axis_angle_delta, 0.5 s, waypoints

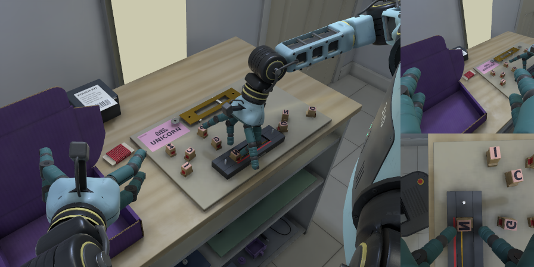R 383 -198 74, 16 35 -92, 91 -41 0, 112, tips 19 -89 118, 19 89 118, -19 23 131, -19 -23 131. L 466 165 319, 54 -77 -34, -83 -54 -12, 112, tips 19 66 131, 19 -66 131, -19 -66 131, -19 66 131. Base. Camera 172 415 720, 32 -65 -68, -89 -45 1

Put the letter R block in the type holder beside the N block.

right position: 3.3 -20.3 0.5; rotation: 0.11 -0.05 -0.99 10.1; thumb: 0.0 0.1 0.0; index: 0.0 -0.1 0.0; middle: 0.0 0.0 0.0; ring: 0.0 -0.1 -0.1
left position: 0.0 0.0 0.0
base: 0.0 0.0 0.0
